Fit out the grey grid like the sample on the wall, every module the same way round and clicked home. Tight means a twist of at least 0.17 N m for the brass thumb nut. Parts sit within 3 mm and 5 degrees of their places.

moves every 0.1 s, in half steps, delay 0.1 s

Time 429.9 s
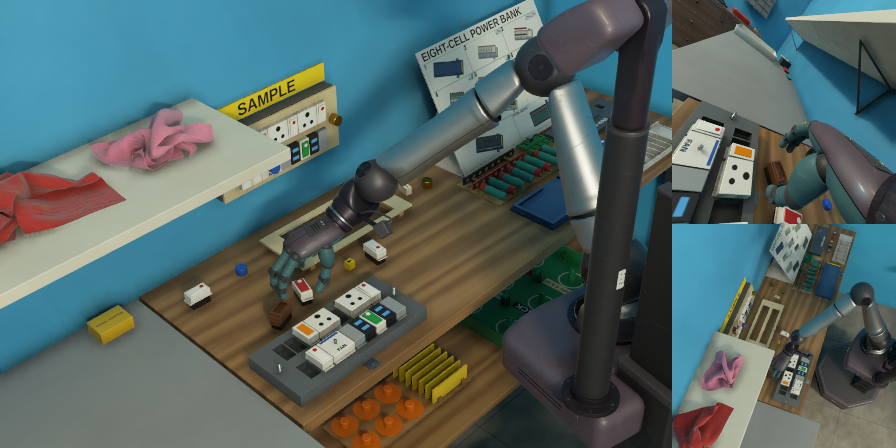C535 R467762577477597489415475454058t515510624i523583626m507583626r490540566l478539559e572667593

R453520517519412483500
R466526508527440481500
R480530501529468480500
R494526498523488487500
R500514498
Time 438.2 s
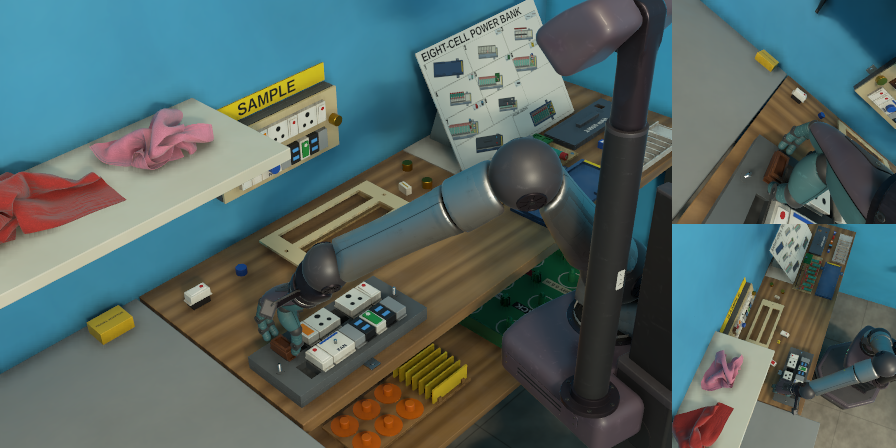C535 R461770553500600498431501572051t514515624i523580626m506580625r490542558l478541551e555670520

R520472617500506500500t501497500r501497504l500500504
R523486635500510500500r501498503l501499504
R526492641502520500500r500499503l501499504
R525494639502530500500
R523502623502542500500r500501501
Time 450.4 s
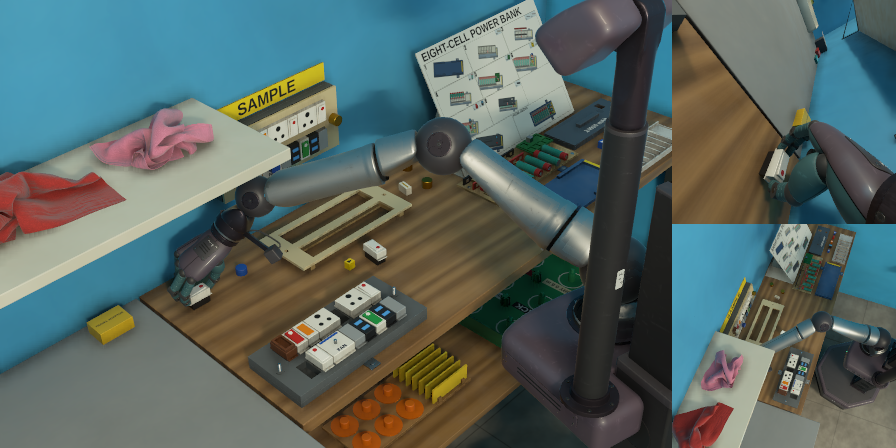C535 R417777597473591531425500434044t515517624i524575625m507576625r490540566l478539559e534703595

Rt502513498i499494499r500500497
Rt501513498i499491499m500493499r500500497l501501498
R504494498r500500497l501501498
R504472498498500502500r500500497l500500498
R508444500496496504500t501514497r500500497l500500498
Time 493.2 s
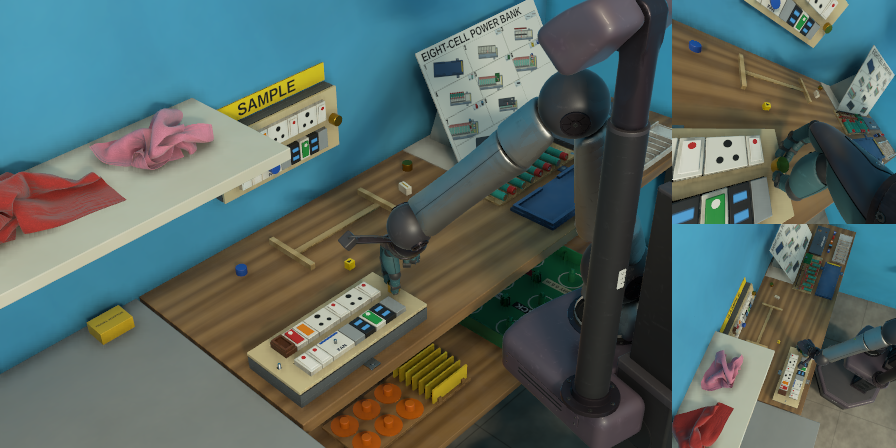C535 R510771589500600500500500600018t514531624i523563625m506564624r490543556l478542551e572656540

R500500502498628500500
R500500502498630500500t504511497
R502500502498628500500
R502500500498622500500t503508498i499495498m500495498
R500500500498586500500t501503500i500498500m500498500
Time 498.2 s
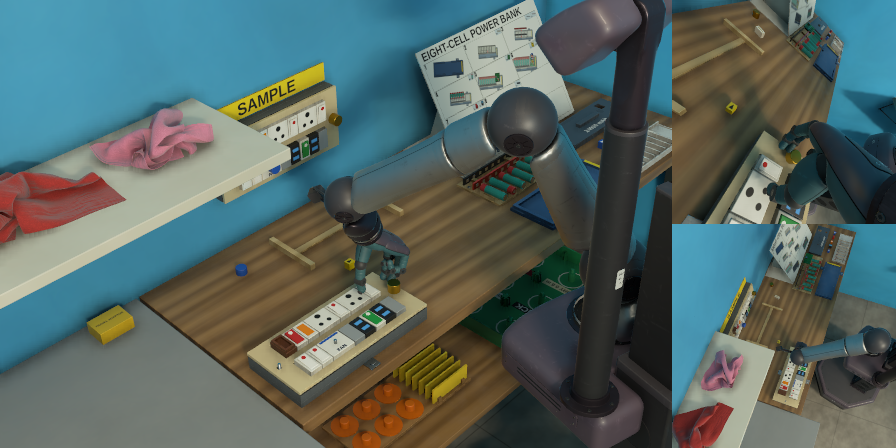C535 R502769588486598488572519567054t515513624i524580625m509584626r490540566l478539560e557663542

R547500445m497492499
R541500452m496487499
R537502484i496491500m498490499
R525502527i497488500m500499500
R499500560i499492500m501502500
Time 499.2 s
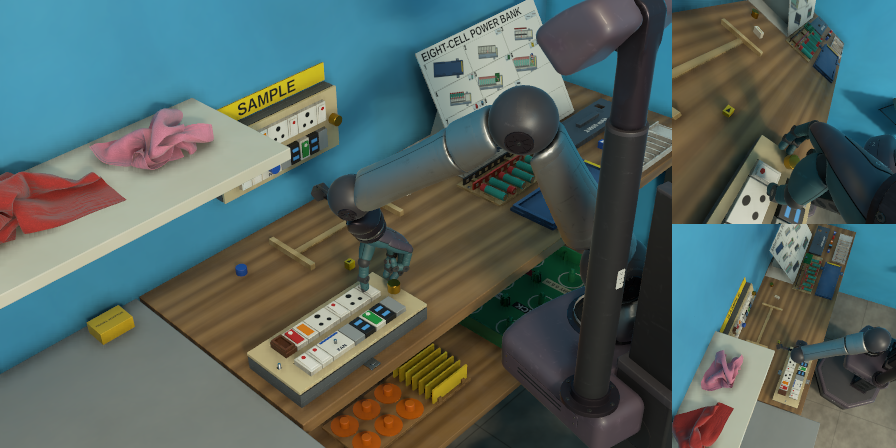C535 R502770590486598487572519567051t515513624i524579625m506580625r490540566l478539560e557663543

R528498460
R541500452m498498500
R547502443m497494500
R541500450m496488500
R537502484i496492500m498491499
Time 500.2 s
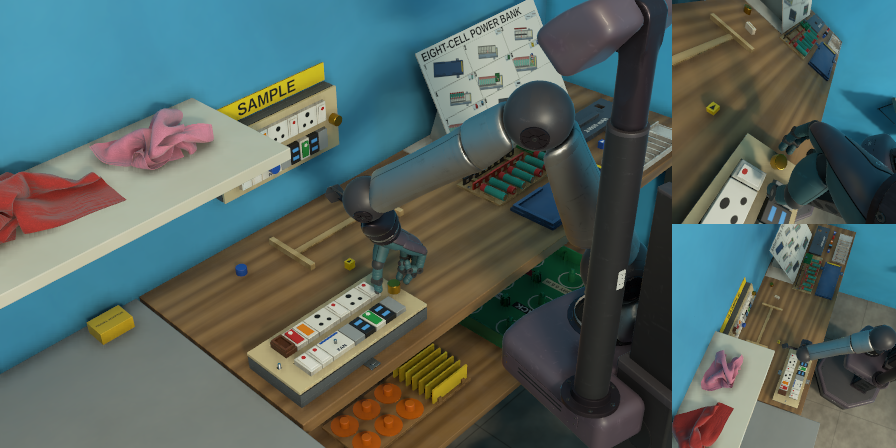C535 R509770590486598487572519567051t515513624i523578625m507580625r490540566l478539560e562661542

hold
hold
R476498495
R455498488
R467500478
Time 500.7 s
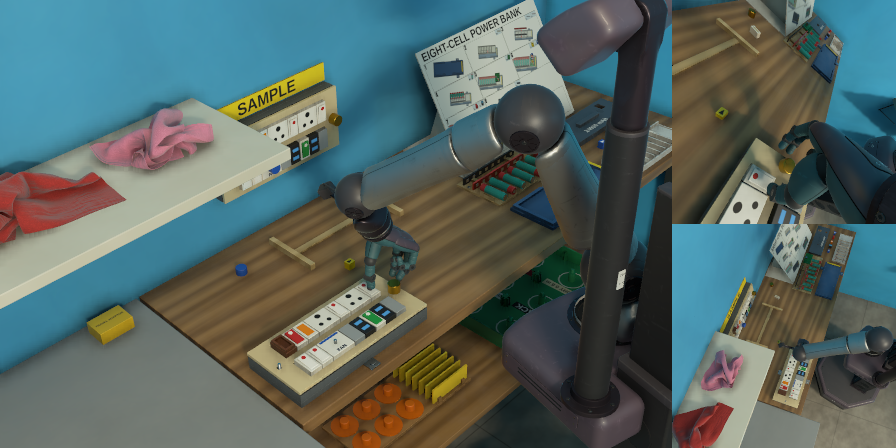C535 R505770591486598487572519567052t515513624i524580625m507580625r490540566l478539560e559662542

R500500468
R530498460
R544500454m498497500
R547502445m495493500
R539502452i499499500m496487499
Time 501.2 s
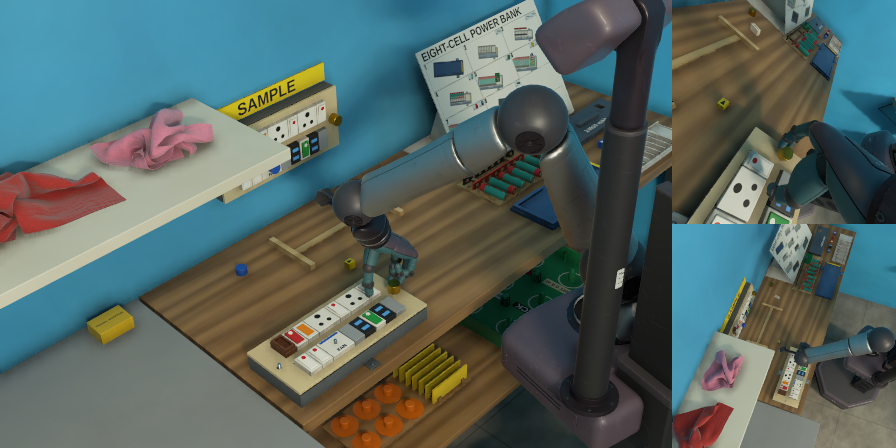C535 R506769586486598488571518568058t515513624i525581625m510590626r490540566l478539560e560662541

R535502486i496491500
R528500529i497487500m500499500
R501498560i499492499m501502500
R469498564i500499500
R442500541i501502500
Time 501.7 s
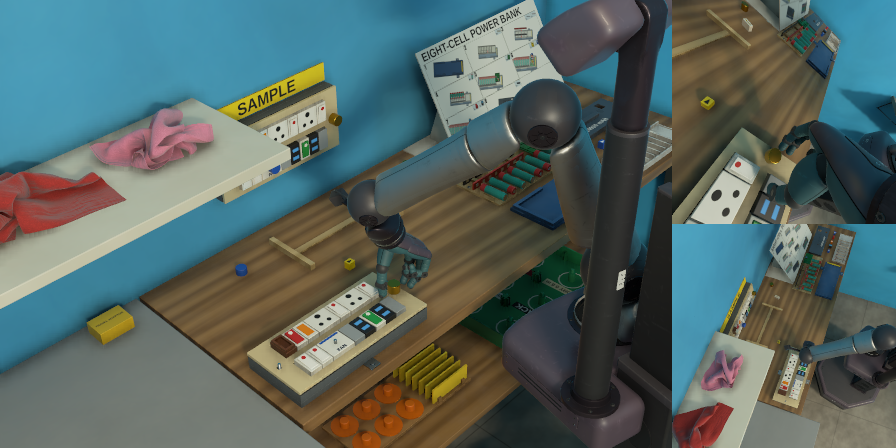C535 R512770585486598487572519567050t515513624i523577625m506579625r490540566l478539560e564660541

R437500513
R465500486i500502500
R500498470
R530498460
R543498452
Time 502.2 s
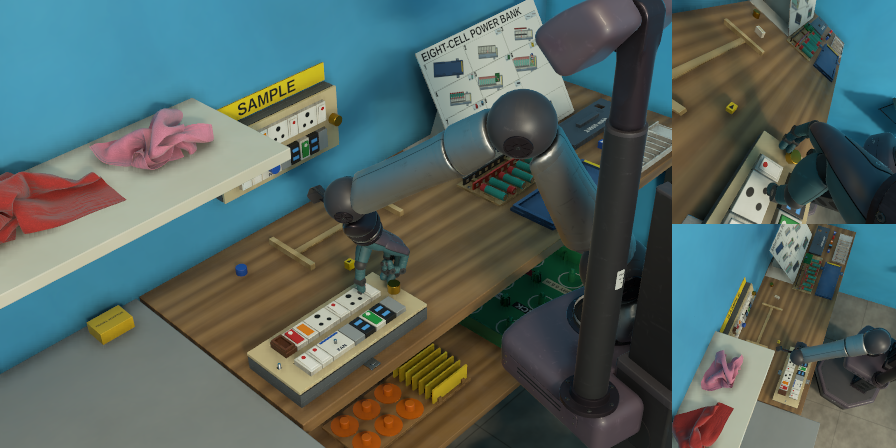C535 R502770588486598487571519567053t515513624i523580625m509583625r490540566l478539560e557664542

R549500445
R541500450i500499500m496488500
R535502484i498491500
R526502529i498488500m499499500
R501500562i499493500m500501500
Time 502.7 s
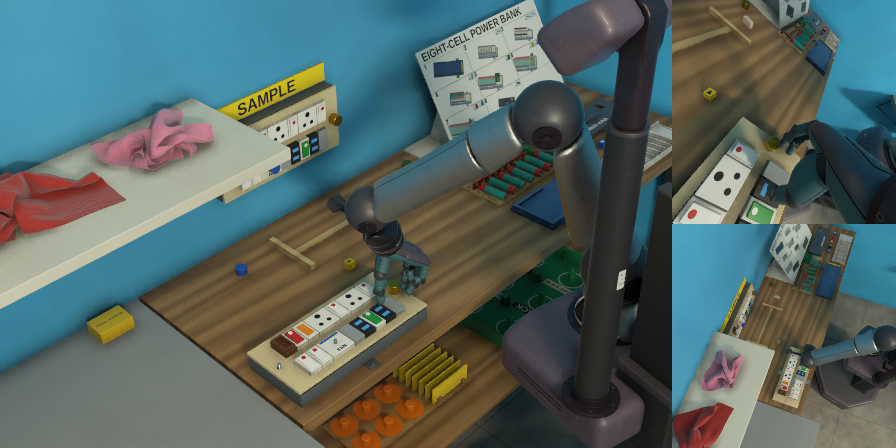C535 R510769580486598488571519568053t515513624i524583625m506579625r490540566l478539560e565660540

R469498566i500499500m500502500
R444498541i500502500
R437500511
R465500484i500502500
R500500468
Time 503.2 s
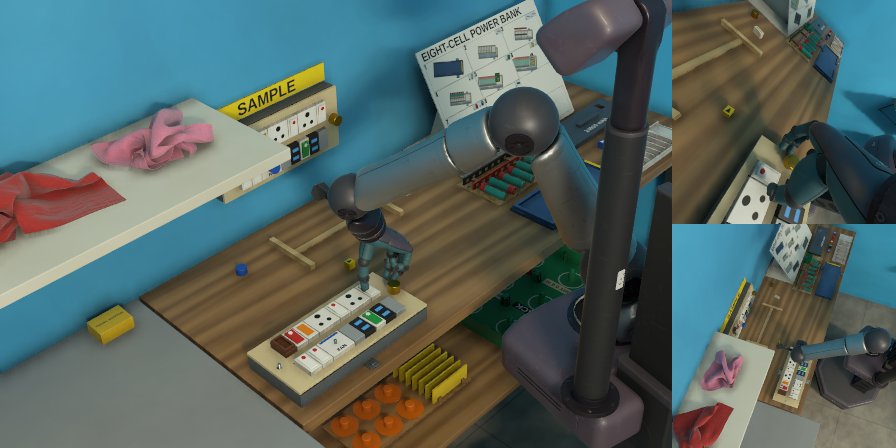C535 R504770590486598487572519567052t515513624i523579625m506580625r490540566l478539560e557663542

R530498460
R543500452
R547500445m497493499
R539500450m497488499
R535502484i497491500m499492499
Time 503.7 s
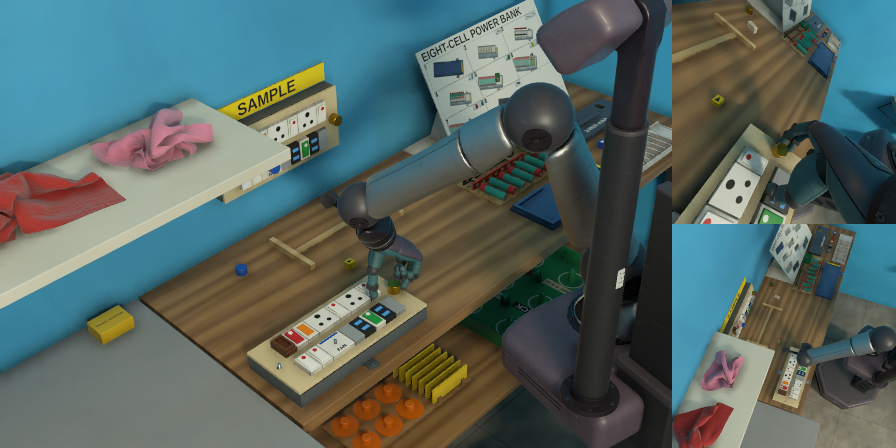C535 R508769583486598488571518568058t515513624i526590625m506582625r490540566l478539560e562661540

R528502529i498488500m500499500
R501500562i500492500m501502500
R469498566i500499500
R442498541i501502500
R439500511
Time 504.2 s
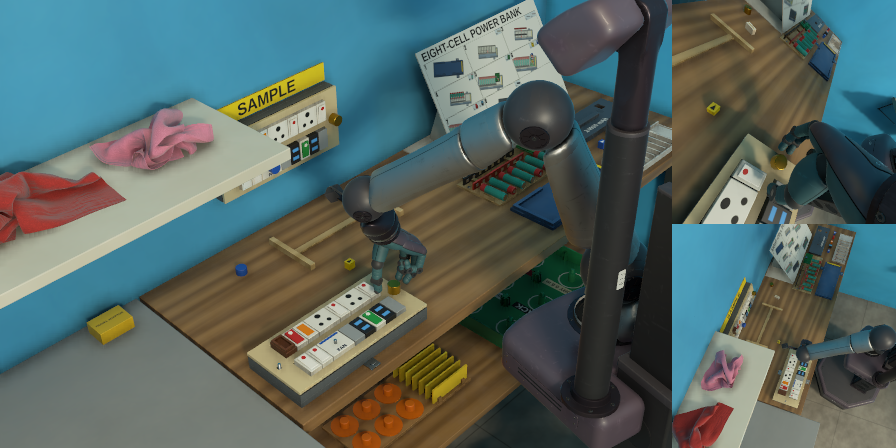C535 R508770590486598487572519567051t515513624i523578625m507580625r490540566l478539560e562661542

R465500484
R500498468
R528498460
R541498452m498498500
R547500445m497493500
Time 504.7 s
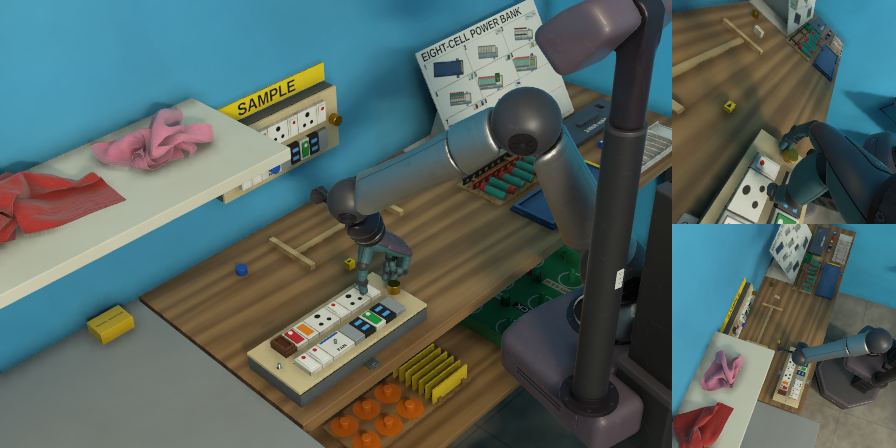C535 R504769587486598488571519568056t515513624i524580625m511589625r490540566l478539560e558663541

R541500450m496487500
R537502484i496492500m498490499
R527502527i496488501m499499500
R501500562i498492500m500502500
R469500566i500499500m501503500
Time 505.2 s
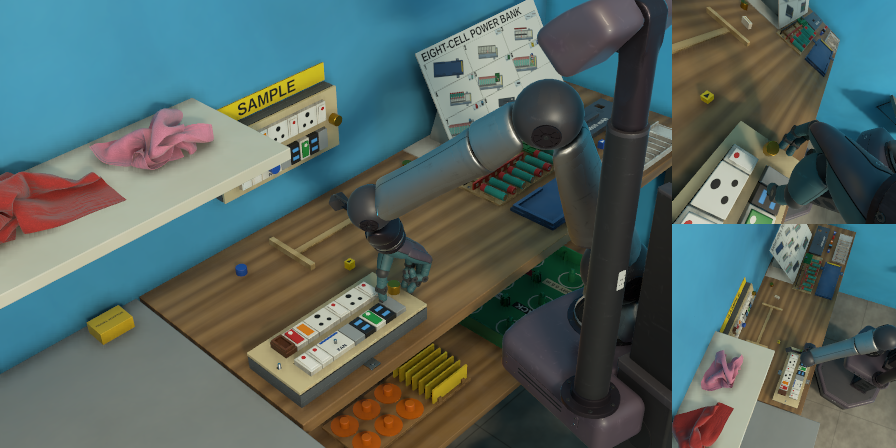C535 R512770584486598487572519567051t515513624i523579625m506578625r490540566l478539560e565659540

R442500541
R437500511i501503500
R465498484
R502498470
R530498460
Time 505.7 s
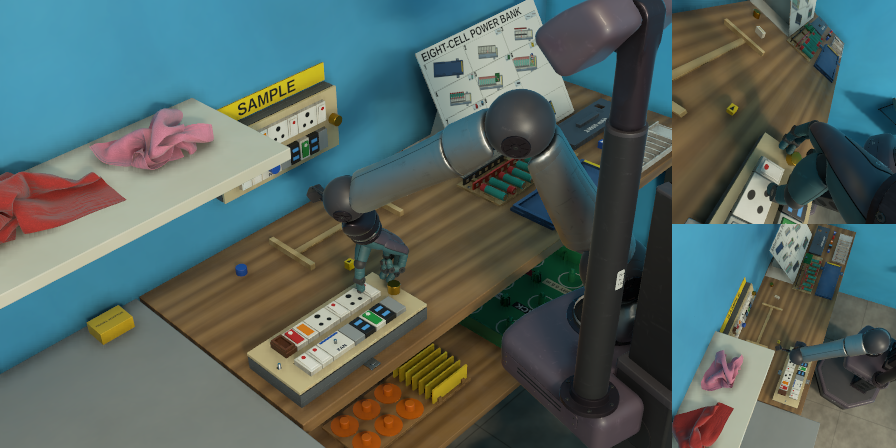C535 R502770589486598487572519567053t515513624i523580625m507581625r490540566l478539560e556664542

R543500452
R549502445m495495500
R541502450m496488500
R537502484i496492500m498491499
R527500527i497488500m500499500
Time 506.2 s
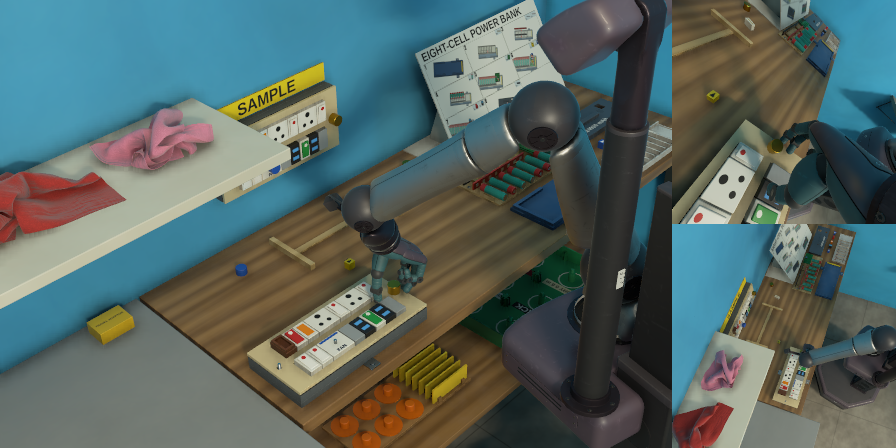C535 R510770581486598488571519568055t515513624i525587625m506579625r490540566l478539560e564660540

R501500560i499493500e480508509
R473498566t500505500i500494500m501495500
R468492546t500512500i501489500m500488500
R483486523500494500500
R500486504508464500500t500505500i500496500m500495500
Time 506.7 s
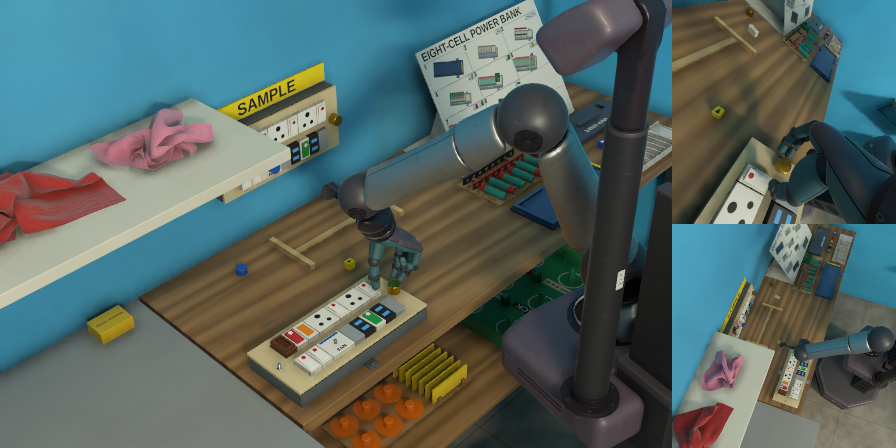C535 R508769591486598487572519567035t515521624i524571625m506571625r490540566l478539560e560662542

R510490493514430497500t500503500i500498500m500502500
R511496489520406493500t500499500i500500501m500499500
R511502487522398493500t500504499i500497500m500496499r500500499l501500499
R511504487522398493500t500502500i500499500m500498500r500501500l501500500
R511506487520404493500t500508499i500496499m500497499r500500499l500500499
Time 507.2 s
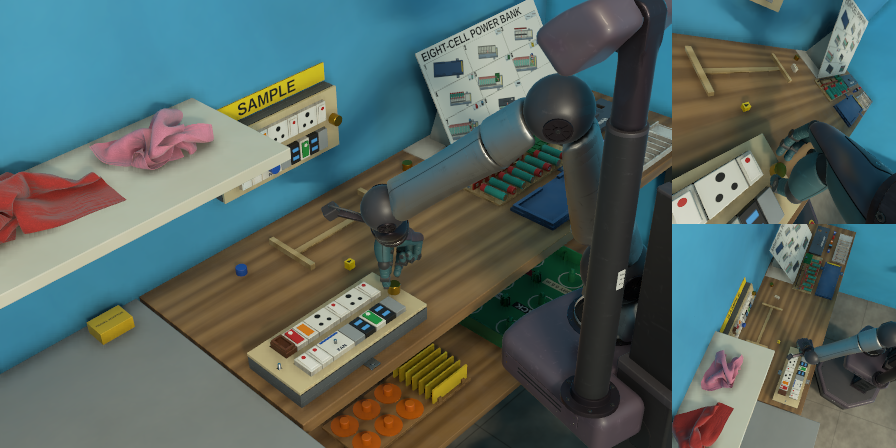C535 R509768590496600493523507597026t515526624i524567625m506567625r490540565l479539559e569658541

R510508491514432495500t500501500i500499500m500499500r500500501l500500501
R506510496t500499500i500501500m500501500
R502516500t500497501
R502518500
R502514500
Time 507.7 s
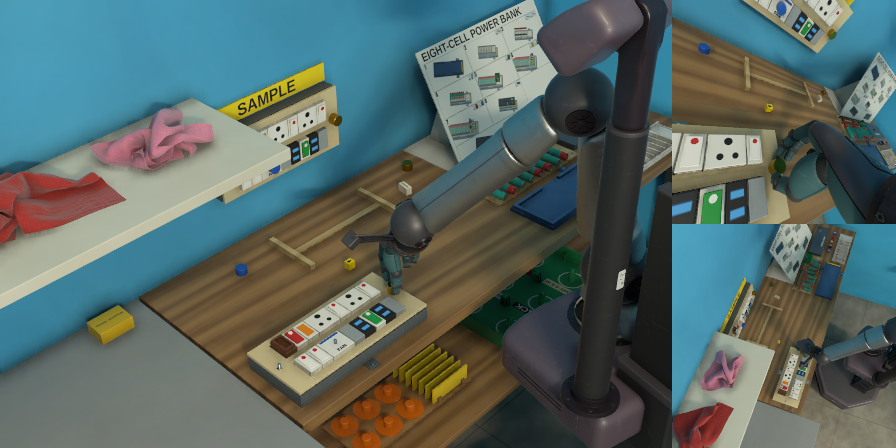C535 R511770589500600500486500599025t515527624i524566625m506567625r490540566l479539560e576655541

hold
hold
hold
Rt500506500i500496500m500496500
hold
Rt500506500i500495500m500496500
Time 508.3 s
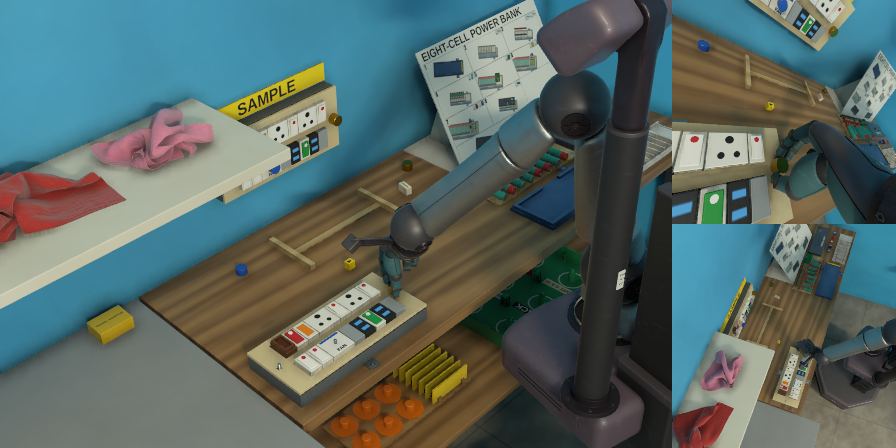C535 R511772589500600500486500599022t515529625i524565625m506565625r490540566l479539560e574656540

Rt500500499i500495500
Rt500509498i499497499m500497499l500500499
Rt502523492i498491497m500491496r500500497l500500498
Rt503529489i498489496m500488495l501500497
Rr500500497
R502500502500504500500t503529488i498487495m499487494r500500497l501501497
R502500502500532500500t503532486i498485494m499485493r500500497
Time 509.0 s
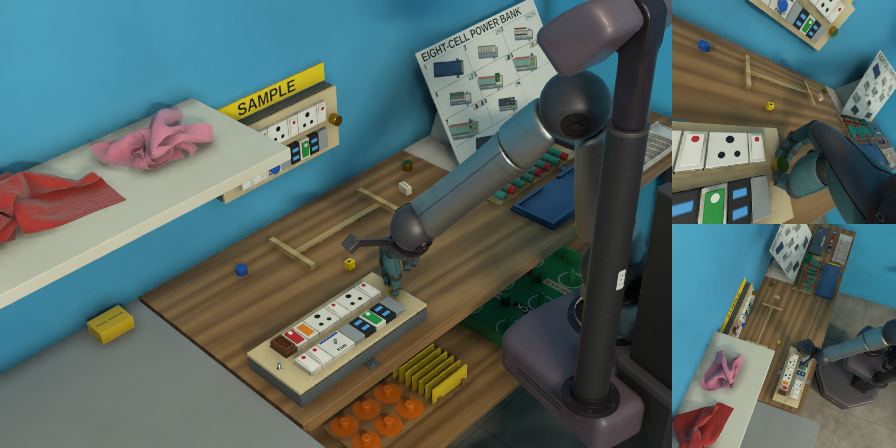C535 R511772589500600500486500599017t515531624i524562625m507563625r490540563l479539557e574656540

R502500502500564500500t504535484i497484493m499484492r500500497l500500498
R502500502500588500500t505537483i497483494m499483493r500500497l500500498
R504500502500596500500i497484494m499483492l500500498
R504500502498598500500t508537483r500501497l500501498
R506500502498598500500
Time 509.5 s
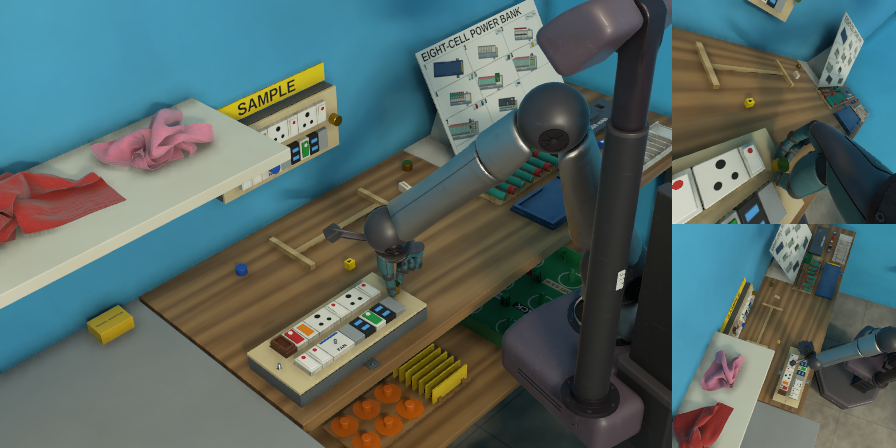C535 R510772589499600500530500595016t512532624i524561625m506564625r490540559l479540554e565660537

R506500500498598500500
R506500500500598498500t511536483r499501499l500501499
R506500498500600498500
R506500498498594498500t515535484i497487495r500501499l500501499
R506500496498566500500
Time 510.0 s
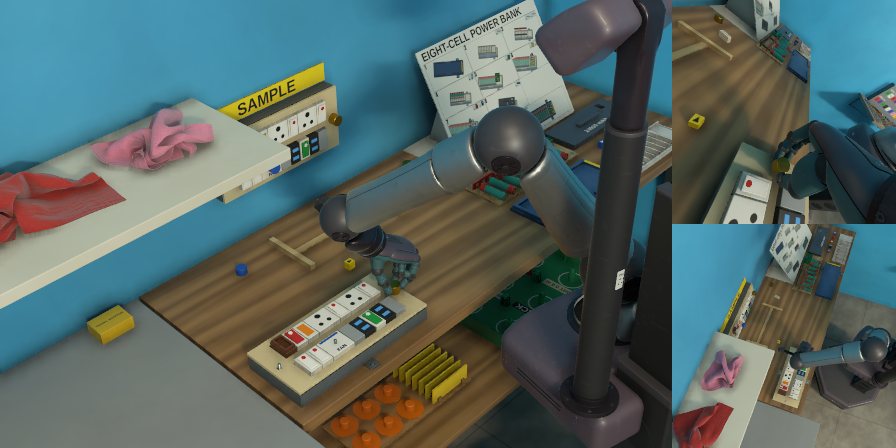C535 R510772590500600501587500550014t507532624i524559624m507564625r490541557l478541552e550668537

R506500496498534500500t518534484m499481491r500502499
hold
Rt519533485i497489496
hold
Rt516526491i497492497m498486494
Rt505509498i499497499m499495498
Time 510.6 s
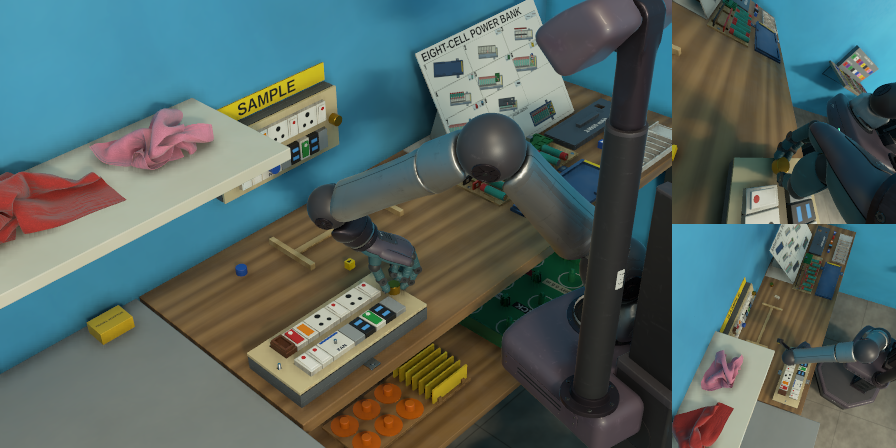C535 R510772590500600501597500524014t507533623i525558624m508565625r490543556l478542551e546671540

Rt499499500i500501500m500501500
Rt500497500i500503500m501503500
Rt500496500i500504500m501505500
Rt505494500i499506500m500505500r500498504l501498502
Rt506496500i499506500m499500500l500499503
Rt507497501i498504501r500498507l500498505
